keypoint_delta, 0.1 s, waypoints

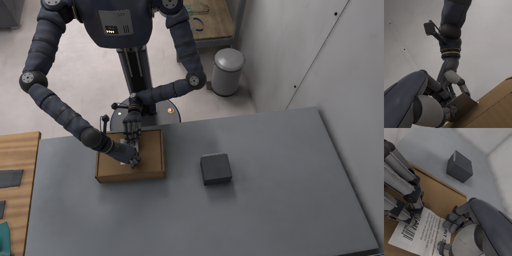R -238 1096 469, 0 100 0, 99 0 -11, 23, tips 15 28 124, 21 66 125, 4 65 125, -13 66 121, -28 69 109. L -246 1081 548, 7 42 -91, 5 90 42, 0, tips 16 -41 124, 21 -53 125, 4 -52 125, -12 -48 121, -27 -50 110. Base. Camera 1196, 2 87 49, 100 -3 0

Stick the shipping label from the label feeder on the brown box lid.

R500500500497501500505500498t500500500i500500500m500501500r500500500l500500500 L500500498500504502500496498t500493498i500505498m500502499r500500500l500499500 B500500500
